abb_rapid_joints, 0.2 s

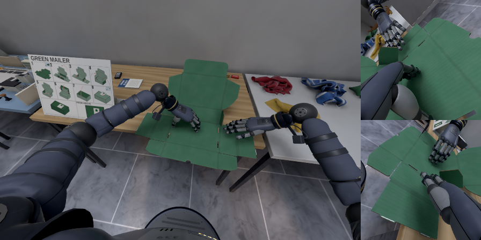R joints 32 46 -24 96 87 -85 -55, 497 -248 791, 1 4 -100, 17 98 4, 29, tips 56 104 74, 27 143 97, 5 154 102, -18 145 97, -39 122 87. L joints 57 30 -61 90 88 -71 -49, 520 44 794, 6 -3 -100, 9 100 -3, 96, tips 15 13 122, 21 -106 124, 4 -107 125, -12 -107 121, -28 -104 102. Torso joints 593. Base. Head 8 49. Camera 124 11 1302, 65 9 -75, 14 -99 0
T_ROB_R: MoveAbsJ [31.6,45.7,-23.7,95.5,86.6,-85.1,-55.2], vmax, fine, tool0;
T_ROB_R: g_MoveTo 29.5;
T_ROB_R: Set_thumb [55.8,103.9,74.3];
T_ROB_R: Set_index [26.9,143.0,96.9];
T_ROB_R: Set_middle [4.7,153.7,101.5];
T_ROB_R: Set_ring [-18.1,144.6,97.0];
T_ROB_R: Set_little [-39.5,121.6,87.1];
T_ROB_L: MoveAbsJ [57.4,30.2,-60.9,89.6,87.6,-70.6,-49.1], vmax, fine, tool0;
T_ROB_L: g_MoveTo 96.0;
T_ROB_L: Set_thumb [15.1,12.9,122.3];
T_ROB_L: Set_index [21.2,-105.8,124.1];
T_ROB_L: Set_middle [3.8,-106.8,125.0];
T_ROB_L: Set_ring [-12.1,-106.6,121.4];
T_ROB_L: Set_little [-27.7,-104.2,102.0];
Set_torso [592.6];
Set_base [0.0,0.0,0.0];
Set_head [8.1,48.7];

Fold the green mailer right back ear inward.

T_ROB_R: MoveAbsJ [37.6,44.2,-25.5,88.7,86.0,-89.8,-60.1], vmax, fine, tool0;
T_ROB_R: g_MoveTo 29.9;
T_ROB_R: Set_thumb [55.4,103.6,74.4];
T_ROB_R: Set_index [26.9,143.2,96.1];
T_ROB_R: Set_middle [4.8,153.9,101.4];
T_ROB_R: Set_ring [-18.5,145.5,97.1];
T_ROB_R: Set_little [-40.5,124.0,83.5];
T_ROB_L: MoveAbsJ [56.6,29.8,-61.4,88.3,87.5,-70.2,-49.8], vmax, fine, tool0;
T_ROB_L: g_MoveTo 89.2;
T_ROB_L: Set_thumb [18.1,7.6,123.5];
T_ROB_L: Set_index [21.3,-105.6,124.2];
T_ROB_L: Set_middle [3.4,-104.5,126.5];
Set_torso [591.3];
Set_base [-0.1,0.0,0.0];
Set_head [7.9,48.8];
